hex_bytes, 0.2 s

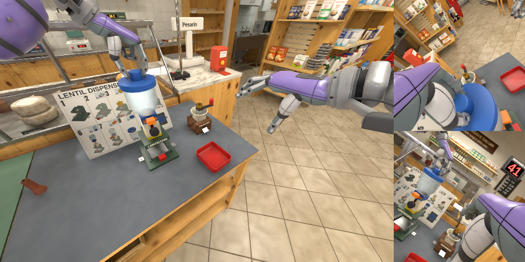R 148 181 283, -31 88 35, -57 -47 67, 96, tips 15 -12 123, 21 106 124, 4 106 125, -13 107 122. L -187 129 414, 0 100 0, -75 0 -67, 27, tips 15 -25 124, 25 -68 126, 6 -66 124, -10 -41 60. Base. Head 0 41. Camera 498, 0 66 75, 100 0 0

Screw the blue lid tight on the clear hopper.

800800800800800800000800800800800800800800800800800800800800801804809802B91DF180080080080080D7F380180C7F9800800800800800800800800
